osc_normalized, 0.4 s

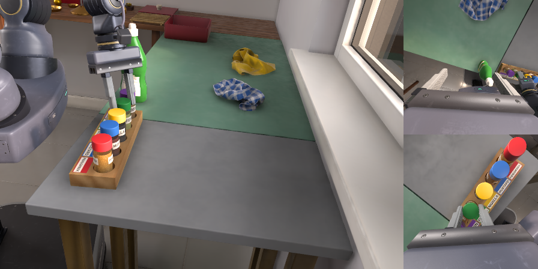R 354 -143 897, 16 -27 -95, -86 -50 0, 37. L 451 157 1111, 0 0 -100, 0 -100 0, 110. Base. Camera 415 -882 1259, 15 84 -52, 99 -13 8

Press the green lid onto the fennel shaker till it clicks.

[0.001, -0.004, -0.074, 0.000, 0.000, 0.000, 0.52, -0.005, 0.002, 0.002, 0.000, 0.000, 0.000, -1.00, 0.000, 0.000, 0.000]
